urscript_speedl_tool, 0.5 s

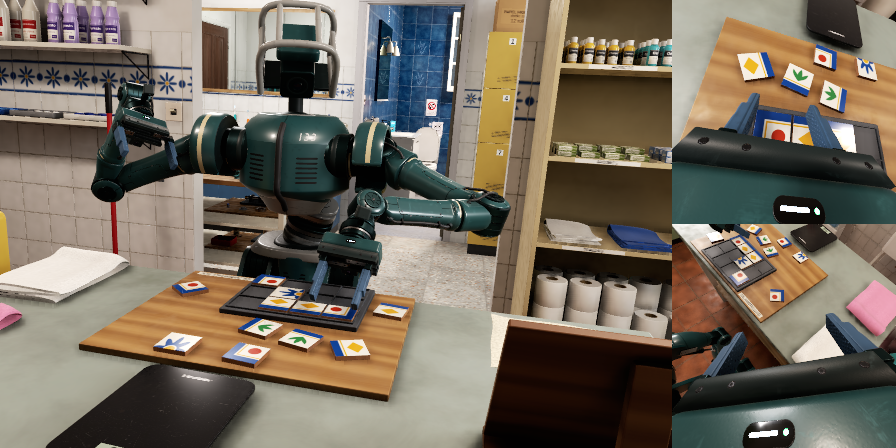R -413 163 1255, 39 62 -68, -69 -29 -66, 110. L 15 349 917, -27 62 -74, -96 -7 29, 66. Base. Camera 413, 1 23 97, 100 -5 0

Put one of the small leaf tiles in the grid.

speedl(in_tool([0.000, 0.000, 0.000, 0.00, 0.00, 0.00]), a=5) # right
rq_move(0) # right
speedl(in_tool([0.067, 0.045, 0.123, -0.18, 0.07, 0.31]), a=5) # left
rq_move(102) # left
set_base([0.000, 0.000, 0.000])
